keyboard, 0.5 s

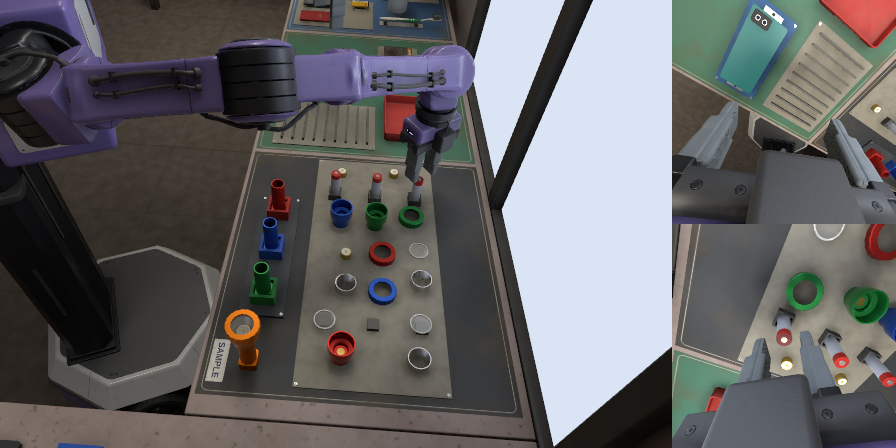R 189 633 694, 0 100 0, -84 0 -54, 34. L 5 491 1020, 0 100 0, 35 0 -94, 94. Base. Camera 722, 3 75 66, 100 -4 0

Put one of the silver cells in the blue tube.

R> f12
